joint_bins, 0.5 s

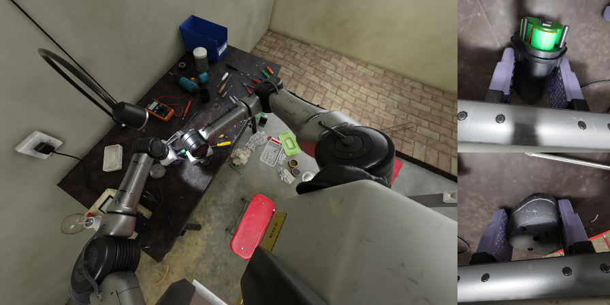R joints 49 44 -78 115 56 -86 97, 405 -180 17, 0 0 -100, -47 -88 -1, 51. L joints 64 -2 -87 61 80 -71 123, 515 -129 21, -14 -27 -95, -89 46 0, 39. Torso joints 348. Camera 189 -48 681, 19 -31 -93, -86 -51 0

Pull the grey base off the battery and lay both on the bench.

128 128 128 127 128 128 128 176 127 128 128 127 128 129 127 146 128
